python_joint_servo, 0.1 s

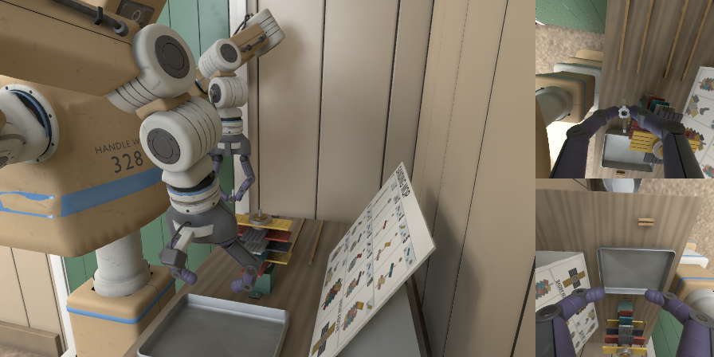R joints 131 43 -125 123 -54 23 -9, 340 -226 172, 0 26 -97, -100 1 0, 52, tips 0 -34 133, 0 34 133. L joints 127 11 -100 132 -63 23 45, 245 110 182, 1 0 -100, 98 19 1, 13, tips 0 14 145, 0 -15 146. Torso joints 511. Base. Camera 522 -631 465, -24 93 -29, 97 25 0
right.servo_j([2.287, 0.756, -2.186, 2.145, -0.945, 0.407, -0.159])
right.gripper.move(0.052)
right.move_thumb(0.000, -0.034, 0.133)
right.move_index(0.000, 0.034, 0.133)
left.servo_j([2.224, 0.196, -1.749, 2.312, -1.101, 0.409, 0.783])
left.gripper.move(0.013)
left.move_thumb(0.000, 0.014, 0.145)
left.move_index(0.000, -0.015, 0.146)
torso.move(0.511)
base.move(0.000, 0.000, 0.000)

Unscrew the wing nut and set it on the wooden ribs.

right.servo_j([2.286, 0.754, -2.187, 2.143, -0.946, 0.407, -0.159])
right.move_thumb(0.000, -0.034, 0.134)
left.servo_j([2.111, 0.160, -1.808, 2.419, -1.085, 0.229, 0.772])
left.gripper.move(0.000)
left.move_thumb(0.000, 0.006, 0.142)
left.move_index(0.000, -0.003, 0.142)
